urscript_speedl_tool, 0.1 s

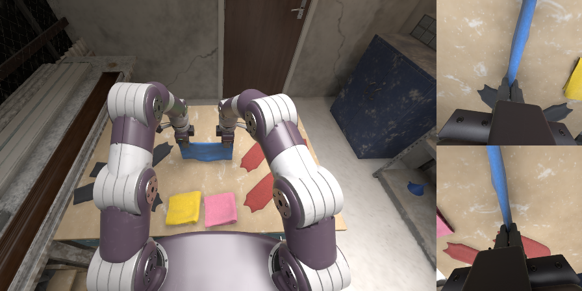R 37 653 517, 0 100 8, 0 -8 100, 7. L -143 654 520, 1 100 9, 1 9 -100, 6. Base. Head 0 52. Camera 1599, 0 79 62, 100 0 0

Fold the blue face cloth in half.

speedl(in_tool([0.007, 0.014, -0.004, 0.00, 0.00, 0.00]), a=5) # right
rq_move(234) # right
speedl(in_tool([-0.001, -0.014, 0.005, 0.00, 0.00, 0.00]), a=5) # left
rq_move(240) # left
set_base([0.000, 0.000, 0.00])
set_head([0.00, 0.00])
